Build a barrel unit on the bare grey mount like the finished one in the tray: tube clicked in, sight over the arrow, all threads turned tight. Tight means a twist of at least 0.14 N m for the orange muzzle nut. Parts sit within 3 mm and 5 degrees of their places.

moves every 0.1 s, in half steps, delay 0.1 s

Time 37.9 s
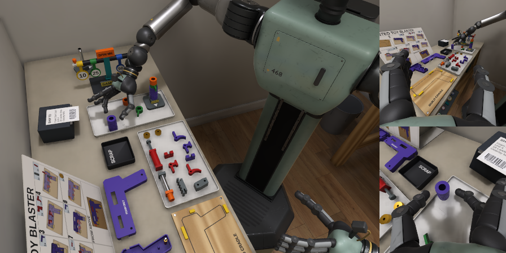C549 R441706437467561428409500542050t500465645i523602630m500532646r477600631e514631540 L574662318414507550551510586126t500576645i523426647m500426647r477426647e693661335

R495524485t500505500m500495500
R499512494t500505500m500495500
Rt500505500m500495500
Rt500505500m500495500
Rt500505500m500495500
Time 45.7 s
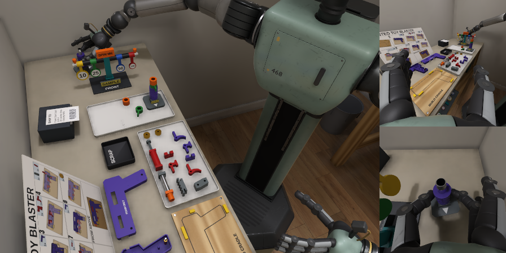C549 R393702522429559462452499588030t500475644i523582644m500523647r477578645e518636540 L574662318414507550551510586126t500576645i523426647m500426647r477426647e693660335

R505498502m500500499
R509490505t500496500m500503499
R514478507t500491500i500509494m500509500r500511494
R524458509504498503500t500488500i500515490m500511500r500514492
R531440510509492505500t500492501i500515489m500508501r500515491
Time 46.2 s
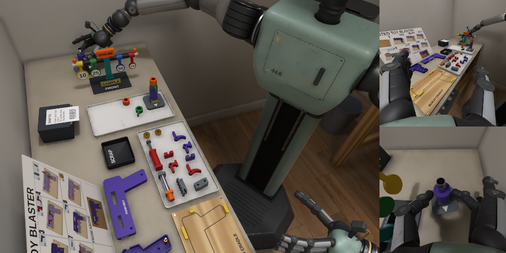C549 R396699523429559462452498587044t500468644i523589640m500530646r477586641e521634542 L574662318414507550551510586126t500576645i523426647m500426647r477426647e693660335

R529418506521478508500t500496501i500512491r500513491
R521400497536466510500i500508494r500511492
R516390486545456512500i500505496r500508494
R515390480550450512500
R518398472553448513500r500502498
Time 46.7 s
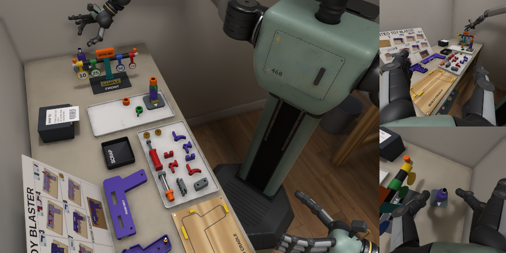C549 R402673521436566461428466561052t500464645i523601631m500534647r477602630e524613546 L574662319414507550551510586126t500576645i523426647m500426647r477426647e693660335

R520412464552448511500i500503497
R523424460551448509500i500503498
R526436457549448510500r500503498
R531448452548446508500i500503497
R533458449549446506500i500502498r500502498
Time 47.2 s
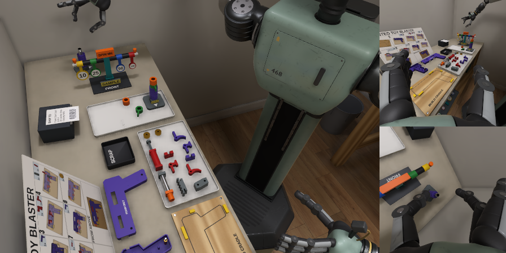C549 R408654510448578466418443497052t500464645i523602630m500534647r477602630e523590542 L574662318414507550551510586126t500576645i523426647m500426647r477426647e693660335

R534470446547446502500i500501499
R536478441547444500500
R538490440546442498500
R542502440545442496500
R544512439543440493500
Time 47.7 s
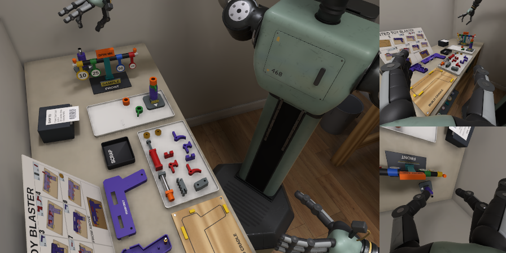C549 R419651494462590480437459434052t500464645i523603629m500534647r477603629e518573532 L574662318414507550551510586126t500576645i523426647m500426647r477426647e693660335

R546518438540440492500
R546528438539440488500
R549538439537440485500
R549546439535438481500
R550554441534438477500
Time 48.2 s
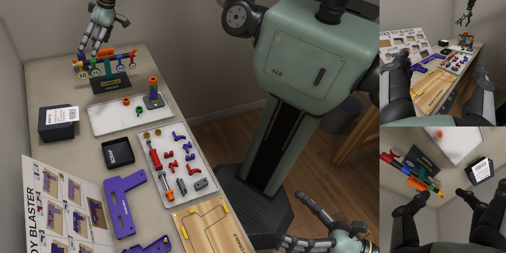C549 R432660478480598498485495401052t500464645i523603629m500534647r477603629e506563518 L574662318414507550551510586126t500576645i523426647m500426647r477426647e693660335

R551562445528438476500
R553570448527438472500
R552574451524438471500
R553580453520440468500
R551584458518442467500
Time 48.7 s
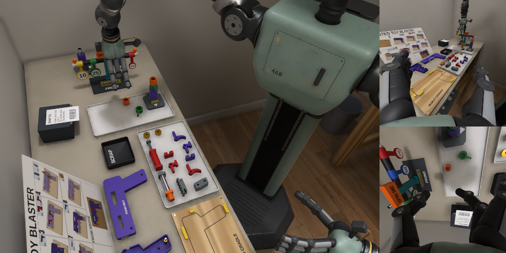C549 R446679464502598518544516411052t500464645i523603629m500534647r477603629e487566498 L574662318414507550551510586126t500576645i523426647m500426647r477426647e693660335

R548584466513446467500
R547582469511450466500
R546584471510452464500
R542574476507458468500e455550415
R530552484503470479500e471542443
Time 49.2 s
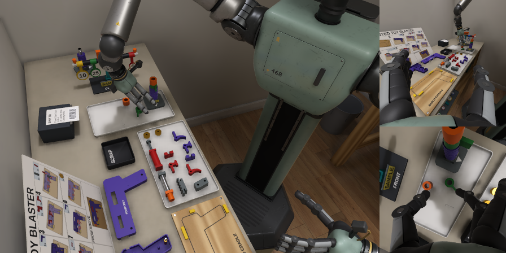C549 R459701456520592534582504443052t500464645i523603629m500534647r477603629e472578473 L574662318414507550551510586126t500576645i523426647m500426647r477426647e693660335

R519528493501484488500e486524465
R509510500e495510485
R503500501
hold
R501500502500500500500
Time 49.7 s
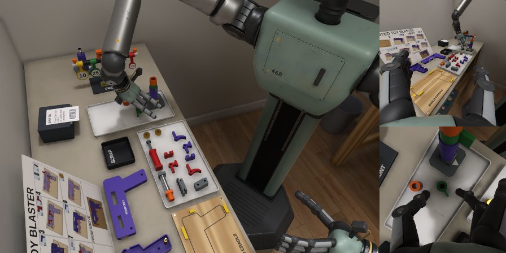C549 R461705455522590537586500449052t500464645i523603629m500534647r477603629e470581469 L574662318414507550551510586126t500576645i523426647m500426647r477426647e693660335

hold
R501498502
hold
Rm500499500
R503508505t500504500m500496500
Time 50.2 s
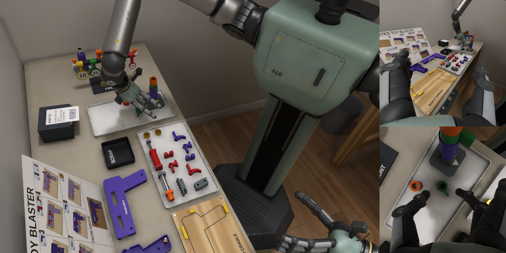C549 R461705455522590537586500449052t500464645i523603629m500534647r477603629e470581469 L574662318414507550551510586126t500576645i523426647m500426647r477426647e693660335

R502524510t500505500m500494500
R503538512t500505500
R506544513498498501500t500505500m500494500
R506542513t500505500m500494500
R507532510t500505500m500494500
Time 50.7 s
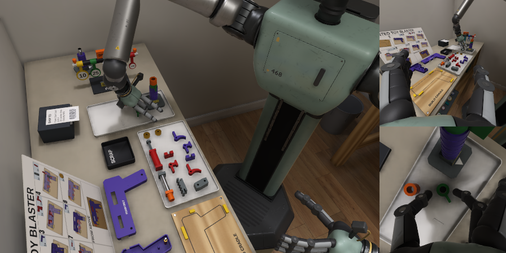C549 R462715458522591537587500450038t500470645i523603629m500526647r477603629e468587469 L574662318414507550551510586126t500576645i523426647m500426647r477426647e693660335

R505520506t500505500m500494500
Rt500505500m500494500
R504502503500500500500t500505500m500494500
Rt500505500m500494500
Rt500501500m500498500
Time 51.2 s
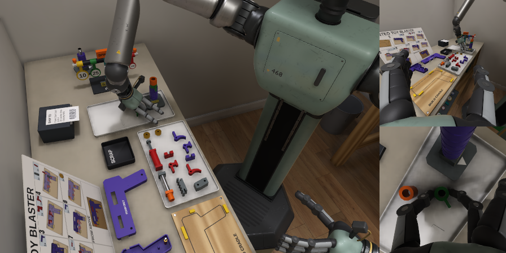C549 R462717459521591537587501450027t500474645i523603629m500519647r477603629e468588468 L574662318414507550551510586126t500576645i523426647m500426647r477426647e693660335

R503504501t500516494i500497503m500476489r500496503
Rt500530486i500494505m500458474r500494505
Rt500539479i500494505m500451462r500494505
R503502501t500537480i500494505r500494505
Ri500494505m500451463r500494505
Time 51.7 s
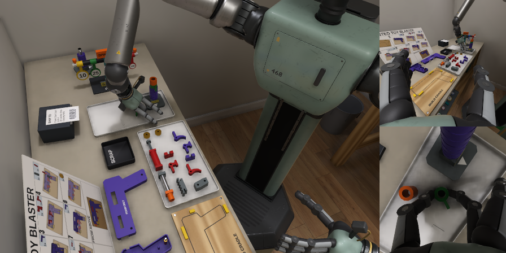C549 R462717459521591537587501450022t500477644i523597634m500516646r477597634e467588468 L574662318414507550551510586126t500576645i523426647m500426647r477426647e693660335

Ri500493505r500493505
R503494501i500494504r500493504
R501484502i500496503r500493504
R490462502497492504500t500533483i500495503m500454467r500493504
R477438502494478510500t500528488i500495503m500460475r500493504
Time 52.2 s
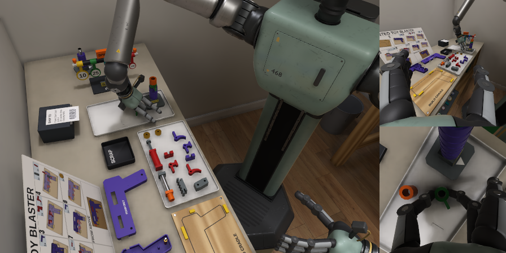C549 R461714458519591537588501452022t500477644i523589640m500517646r477587640e469586470 L574662318414507550551510586126t500576645i523426647m500426647r477426647e693660335

R460418504490462516500t500523491i500497502m500466481r500493504
R443404505488450521500t500517495i500496502m500474488r500493504
R433402507491444522500t500519493i500498501m500472486r500493503
R429404514492440521500t500519494i500499500m500473488
R425410520497438521500t500518494i500499500m500475489
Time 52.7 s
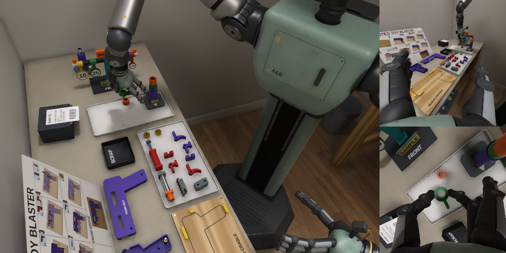C549 R445689459487595529599514496023t500476644i523583643m500517646r477577645e480567483 L574662318414506550551510586126t500576645i523426647m500426647r477426647e693660335

R422416528502440519500i500498501m500475488e553446532
R421424535508442516500t500520493i500497501m500471486r500501500e547454524
R420430540510442513500t500524491i500497501m500466482e538478542
R420440547513444509500t500527488m500462477e530496550
R422450555517446508500t500530485i500497501m500458472
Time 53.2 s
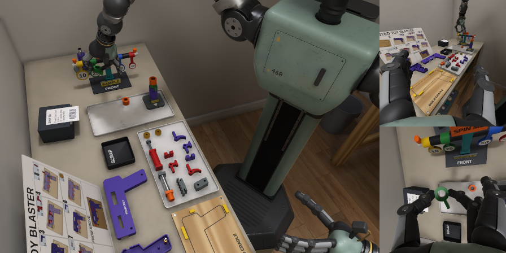C549 R422670468462590520584525549022t500477644i523580644m500517646r477577645e492558495 L574662318414506550551510586126t500576645i523426647m500426647r477426647e693660335

R425458562518448505500t500533483m500454468
R430466566519448502500t500536480m500451462
R432478572520448500500
R437492578521450497500t500535481
R445506584520450495500
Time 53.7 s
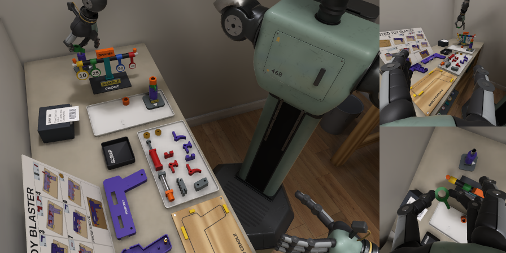C549 R402663486453587515551513585021t500478644i523578645m500517646r477577645e495558500 L574662318414507550551510586126t500576645i523426647m500426647r477426647e693661335

R450520590517448494500
R461536591513446494500
R472550595510446493500
R487562590506448493500
R498570585502450495500
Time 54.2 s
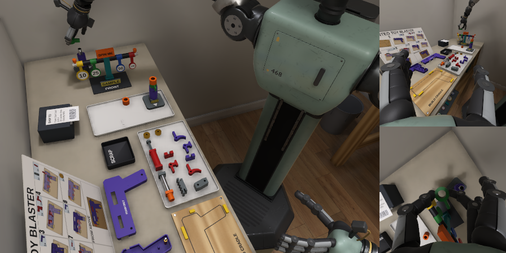C549 R392675511455589502504500600021t500478644i523578645m500517646r477577645e491568507 L574662318414507550551510586126t500576645i523426647m500426647r477426647e693660335

R503562567500458496500e479552521
R504544547500472496500e480540509
R506524526499484498500t500532483m500453466e489524505
Rt500527488i500496502m500459474r500497501
R504496503501500502500t500522491i500493503m500466481r500495502
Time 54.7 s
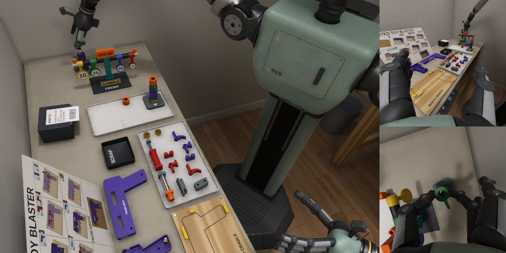C549 R392686522459591491480501598022t500477644i523577645m500517646r477577646e487578510 L574662318414507550551510586126t500576645i523426647m500426647r477426647e693660335

Rt500516495i500496502m500473488
Ri500499500r500499500
Ri500503499r500502499
R502498499
Ri500503499r500503499
hold
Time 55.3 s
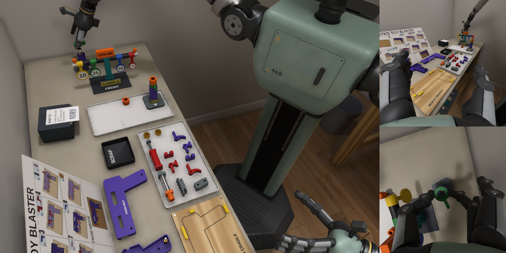C549 R392686522459591491481501598023t500476644i523576646m500517646r477575646e487577510 L574662318414507550551510586126t500576645i523426647m500426647r477426647e693660335

R503500501502500499500
R503504501505502497500
R503508501505502497500
R504510498
R504510500
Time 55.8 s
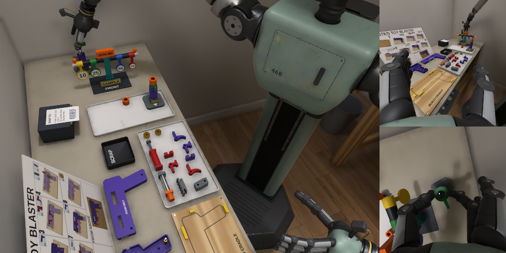C549 R392688522460591494482498598023t500476644i523576646m500517646r477577646e486578509 L574662318414507550551510586126t500576645i523426647m500426647r477426647e693660335

R503508501
R503508501
R503508501
R504510500
R504496500t500523491i500502499m500466482r500501499
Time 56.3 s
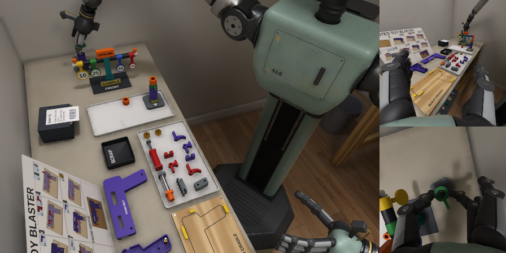C549 R392690522460591494481498598023t500476644i523576646m500517646r477577646e485580509 L574662318414507550551510586126t500576645i523426647m500426647r477426647e693660335

hold
Ri500501499
hold
hold
hold
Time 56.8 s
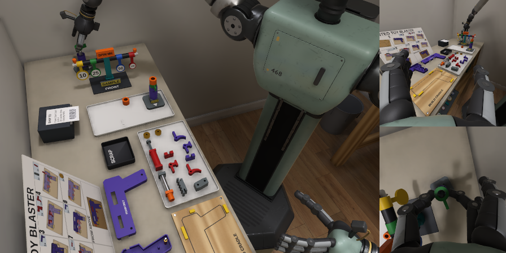C549 R392689522460592494482498598022t500476644i523577645m500517646r477577645e485579509 L574662318414507550551510586126t500576645i523426647m500426647r477426647e693660335

R503492501t500518493i500499501m500473487r500499501
R503488501t500518494m500474488
R503482501
R504478500i500501500
R504480500
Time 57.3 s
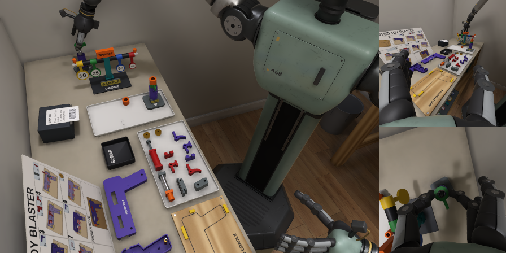C549 R392686522460591494482498598023t500476645i523577646m500517646r477577646e486577509 L574662318414507550551510586126t500576645i523426647m500426647r477426647e693660335

R503486501
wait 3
Rr500501499
hold
hold
R504500500501496502500
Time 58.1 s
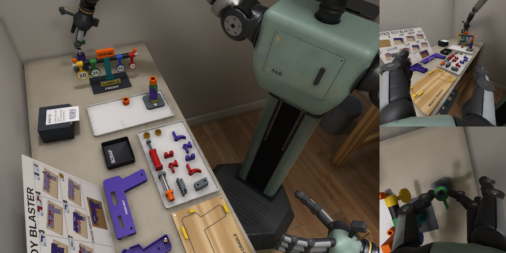C549 R392685522460591494482498598023t500476645i523578645m500517646r477577645e486577508 L574662318414507550551510586126t500576645i523426647m500426647r477426647e693660335

R506504499501492506500
R507508501501490511500
R505508502500492509500
R504508500
R503508501
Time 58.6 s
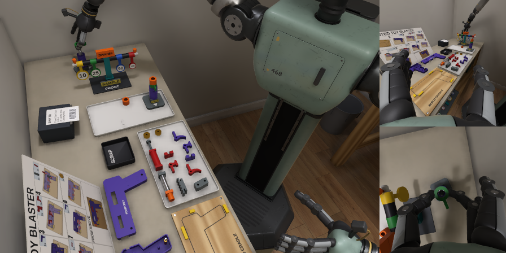C549 R393687522455589492475496597023t500476645i523578645m500517646r477577645e487577510 L574662319414507550551510586126t500576645i523426647m500426647r477426647e693660335

R502510499
R502510499
R503508501
R503508501
R503508501
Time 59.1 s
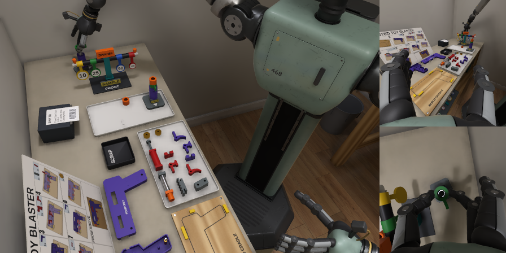C549 R393690522455589492475497597023t500476645i523578645m500517646r477577645e486579511 L574662318414507550551510586126t500576645i523426647m500426647r477426647e693660335

R503508501
R503508501
R503508501
R503508501
R504510500
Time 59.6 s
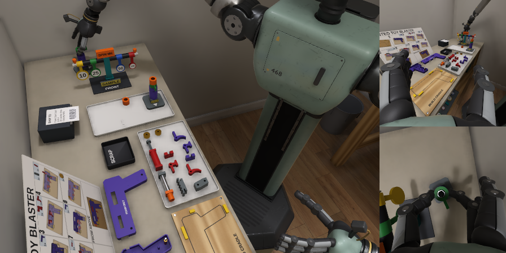C549 R393693522455589492475496597023t500476645i523578645m500517646r477577645e486581511 L574662318414507550551510586126t500576645i523426647m500426647r477426647e693660335

R504508498
Rt500520492m500472486
R503498501t500524490m500467482
Rt500527488m500462478
Rt500530485m500458472
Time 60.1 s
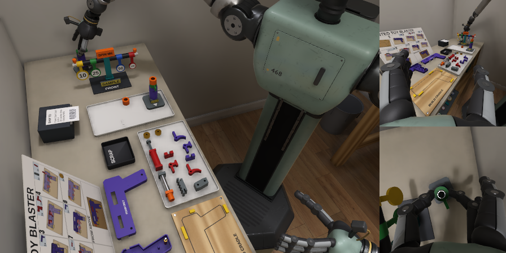C549 R393695522455589492475496597022t500477644i523578645m500517646r477577645e485582511 L574662318414507550551510586126t500576645i523426647m500426647r477426647e693660335

Rt500535481m500452465
R502498499500504500500t500536480m500451462
R502500499500506500500
Rt500535481
hold
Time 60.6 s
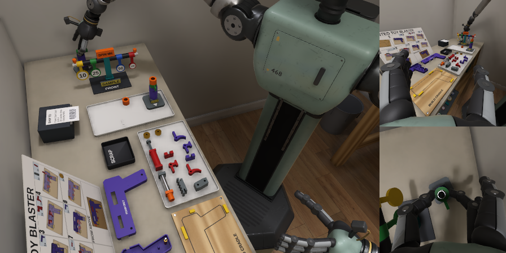C549 R393696522455589493478497597021t500478644i523578645m500517646r477577645e485582511 L574662318414507550551510586126t500576645i523426647m500426647r477426647e693660335

hold
R503498501t500519493m500470486
R503500501t500501500m500499500
Rt500499500m500500501
Rm500500499
Rt500499500m500499499
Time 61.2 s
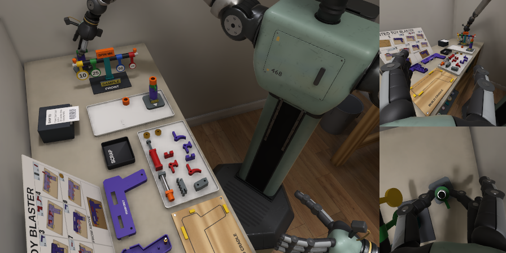C549 R393696522455589493478496597026t500476644i523578645m500520647r477577645e485583511 L574662318414507550551510586126t500576645i523426647m500426647r477426647e693660335

R504496500i500502499m500500499r500502499
R507488501t500495500i500503499m500504499r500503499
R511476499500502500500t500490500i500513493m500512499r500514493
R516456497497506499500t500486500i500517489m500515499r500517491
R522440490495512498500t500490500i500515490m500511500r500516490
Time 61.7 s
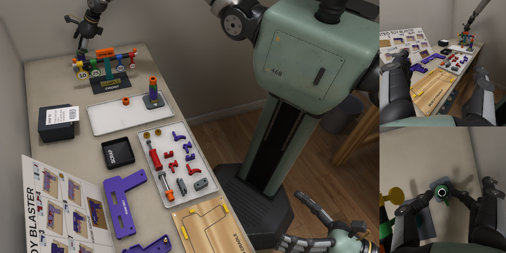C549 R395691522456589493480497598044t500468644i523589640m500529646r477589639e487578510 L574662319414507550551510586126t500576645i523426647m500426647r477426647e693660335

R521426475488528497500t500495501i500511492m500505501r500511492
R518420454482546495500t500500501i500508494
R518422440477558493500i500505496
R520428435472566493500i500503497r500504497
R523438436472568493500t500501500
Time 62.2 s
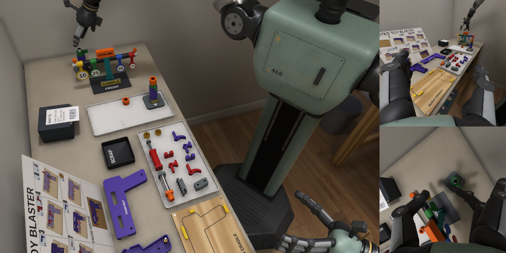C549 R399671509457590497524515596053t500464645i523602630m500534647r477600631e496563508 L574662318414507550551510586126t500576645i523426647m500426647r477426647e693660335

R524448438472570493500
R527460441472570493500i500503497r500502498
R529468444472568493500i500503498
R531478448472566493500r500503497
R532486451472566493500i500503497
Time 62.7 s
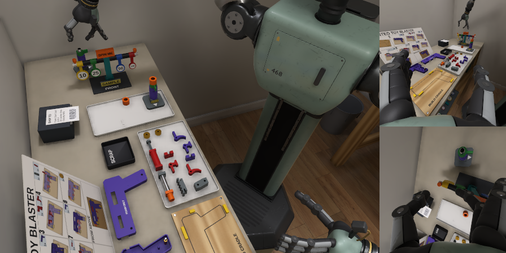C549 R407661493461592500577532556052t500464645i523601631m500534647r477600631e502558509 L574662318414507550551510586126t500576645i523426647m500426647r477426647e693660335

R534492455473566495500
R532498456475568494500i500501499
R534504460475566494500
R534508464477566493500
R533512467477566493500
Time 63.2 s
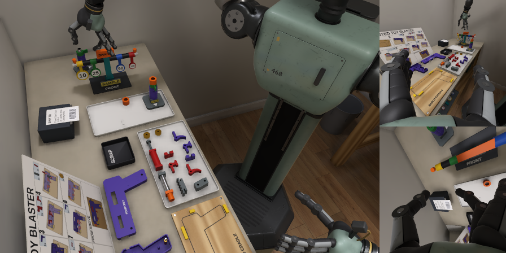C549 R416661482466594501594534492052t500464645i523603629m500534647r477600631e502561513 L574662318414507550551510586126t500576645i523426647m500426647r477426647e693660335

R534516469477566493500
R535522472479568492500
R535526475479570492500
R534528477481568492500
R534528477481568492500
